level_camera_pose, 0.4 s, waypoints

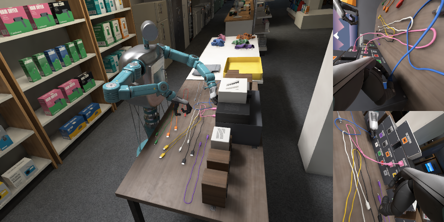R 26 665 1005, 4 96 -28, 99 0 14, 18, tips 17 24 106, 17 70 108, 6 43 74. L 313 788 1301, 52 82 -23, 39 1 92, 2, tips 17 -34 106, 19 -56 109, 7 -45 63. Base. Camera 830, -6 52 85, 99 12 0
R506666501504596472599500514018t500500500i500500500m500500500 L578697575552582477539501592002t500500500i500500500m500500500 B500500500

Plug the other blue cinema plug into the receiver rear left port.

R506666501504596473599500514017i500499500 L579697575552582477539501592000t504473480i506526476
